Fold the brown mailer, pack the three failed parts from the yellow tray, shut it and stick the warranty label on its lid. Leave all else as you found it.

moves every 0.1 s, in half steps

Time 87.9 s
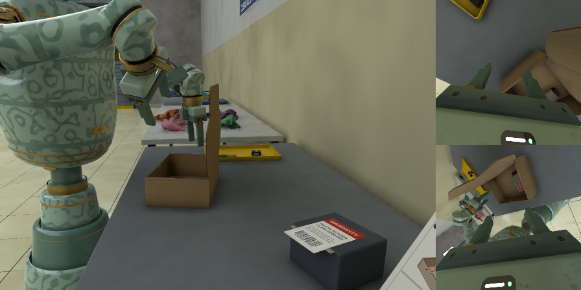C513 R467519426507571570468568434070e392493380 L482560524506600508548504412065e465514590

L521500618506464497500e468472596
L534502607504464496500e469472580
L550504591504466496500e474476557
L571508575504466496500e487484530
L589508561504466496500e501494506
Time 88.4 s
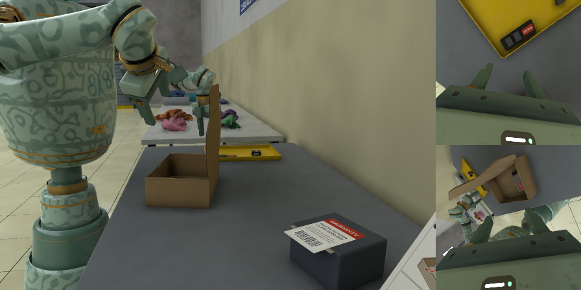C513 R467519426507571570468568434070e392493380 L494561551507599513574504433065e458508609

L600510551506466495500
L608510547505466493500
L611510544503466494500
L611510544503466494500
L611510544503466494500
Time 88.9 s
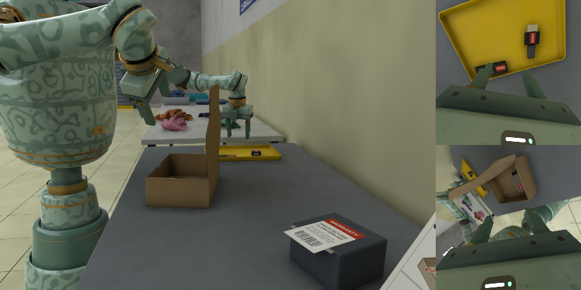C513 R467519426507571570468568434070e392493380 L523564565505598518592503461065e464508600

L609508540503468492500
L573506526503478494500
L527500509
hold
hold
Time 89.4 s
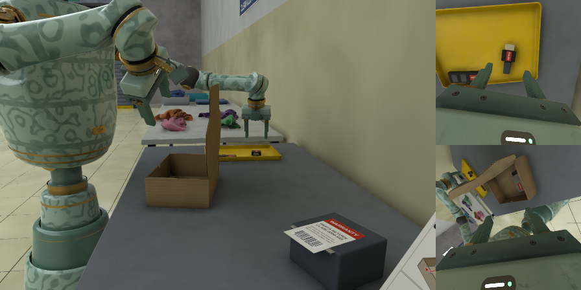C513 R467519426507571570468568434070e392493380 L538566571504598521597501477065e470507590

hold
hold
hold
L498498498
hold
